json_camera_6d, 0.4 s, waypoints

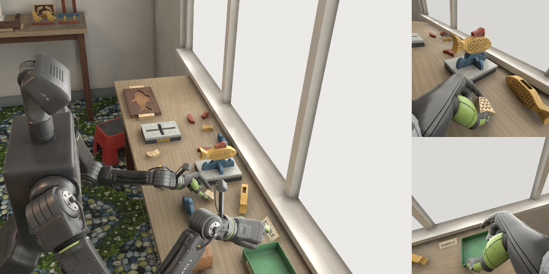R 130 257 1212, 14 22 97, 97 16 -17, 49, tips 15 3 124, 15 90 125, 6 44 74, -10 40 66, -21 39 60. L 6 217 1670, 69 66 28, -18 53 -83, 20, tips 15 -23 125, 15 -69 125, 7 -45 63, -10 -42 56, -22 -42 51. Base. Camera 1105, 4 -84 -54
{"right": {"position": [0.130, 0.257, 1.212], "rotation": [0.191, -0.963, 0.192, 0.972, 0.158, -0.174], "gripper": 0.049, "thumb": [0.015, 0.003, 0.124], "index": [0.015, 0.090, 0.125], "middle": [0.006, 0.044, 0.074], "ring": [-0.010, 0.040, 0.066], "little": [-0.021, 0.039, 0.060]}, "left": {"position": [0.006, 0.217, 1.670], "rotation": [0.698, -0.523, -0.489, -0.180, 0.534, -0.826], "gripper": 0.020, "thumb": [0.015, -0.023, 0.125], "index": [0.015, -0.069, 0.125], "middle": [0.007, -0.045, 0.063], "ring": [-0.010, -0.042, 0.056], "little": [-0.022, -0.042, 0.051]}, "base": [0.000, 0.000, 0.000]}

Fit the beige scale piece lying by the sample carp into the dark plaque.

{"right": {"position": [0.130, 0.257, 1.211], "rotation": [0.191, -0.963, 0.192, 0.972, 0.158, -0.174], "gripper": 0.048, "thumb": [0.015, 0.003, 0.124], "index": [0.016, 0.090, 0.125], "middle": [0.006, 0.043, 0.073], "ring": [-0.010, 0.040, 0.066], "little": [-0.021, 0.039, 0.059]}, "left": {"position": [0.002, 0.222, 1.673], "rotation": [0.716, -0.501, -0.486, -0.181, 0.539, -0.822], "gripper": 0.004, "thumb": [0.016, -0.036, 0.122], "index": [0.017, -0.056, 0.122], "middle": [0.007, -0.045, 0.063], "ring": [-0.010, -0.041, 0.057], "little": [-0.021, -0.042, 0.051]}, "base": [0.000, 0.000, 0.000]}
